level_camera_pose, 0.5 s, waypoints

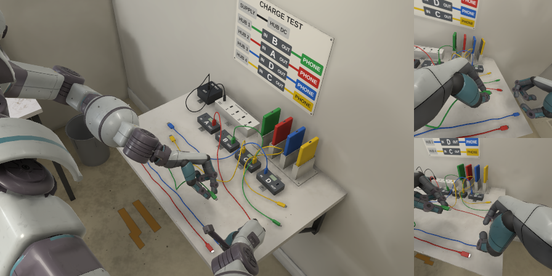R 78 1001 548, -30 86 41, 81 0 59, 10, tips 24 37 133, 26 80 135, 9 54 92. L 5 956 680, 45 70 -55, -76 -2 -65, 0, tips 26 -44 153, 24 -71 155, 9 -54 81. Base. Camera 1882, 0 73 69, 100 0 0
R519750387470586541581500559010t500500500i500500500m500500500 L501739420545570445424498435000t500500500i500500500m500500500 B500500500

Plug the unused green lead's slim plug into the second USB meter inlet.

Rm500501499 L501726448523592468421498439000t502485495i503516494m500500501
